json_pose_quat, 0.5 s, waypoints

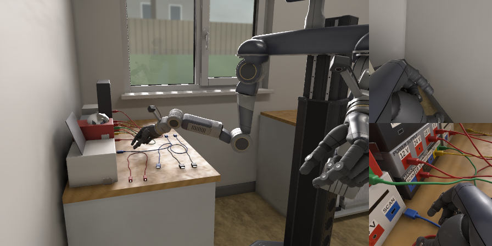R 426 -581 805, 70 -20 -69, -28 -96 0, 22, tips 15 21 125, 15 73 126, 6 43 74, -10 40 66, -22 39 59. L 526 266 995, 56 -47 -68, -65 -76 -1, 18, tips 15 -24 124, 15 -71 125, 6 -43 74, -10 -40 66, -21 -39 60. Base. Camera 934 437 1175, -60 -76 -23, -79 62 0
{"right": {"position": [0.426, -0.581, 0.805], "rotation": [0.054, 0.910, -0.128, 0.391], "gripper": 0.022, "thumb": [0.015, 0.021, 0.125], "index": [0.015, 0.073, 0.126], "middle": [0.006, 0.043, 0.074], "ring": [-0.010, 0.040, 0.066], "little": [-0.022, 0.039, 0.059]}, "left": {"position": [0.526, 0.266, 0.995], "rotation": [0.134, 0.861, -0.317, 0.374], "gripper": 0.018, "thumb": [0.015, -0.024, 0.124], "index": [0.015, -0.071, 0.125], "middle": [0.006, -0.043, 0.074], "ring": [-0.010, -0.040, 0.066], "little": [-0.021, -0.039, 0.060]}, "base": [0.000, 0.000, 0.000]}

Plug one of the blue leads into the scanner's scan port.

{"right": {"position": [0.461, -0.612, 0.804], "rotation": [0.087, 0.896, -0.197, 0.389], "gripper": 0.023, "middle": [0.006, 0.043, 0.075], "ring": [-0.010, 0.040, 0.065], "little": [-0.021, 0.040, 0.059]}, "left": {"position": [0.526, 0.265, 0.995], "rotation": [0.134, 0.861, -0.318, 0.374], "gripper": 0.019, "middle": [0.006, -0.044, 0.074], "ring": [-0.010, -0.040, 0.065]}}
